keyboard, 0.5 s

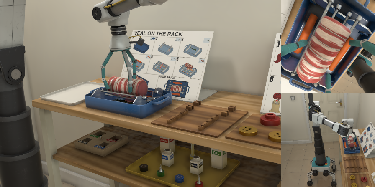R -89 364 1363, 2 100 -1, -60 0 -80, 116, tips 0 -64 199, 55 33 199, -56 33 199. Base. Camera 1251, -2 28 96, 100 6 0

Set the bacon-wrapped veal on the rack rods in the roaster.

> d1 r87 s1 x1
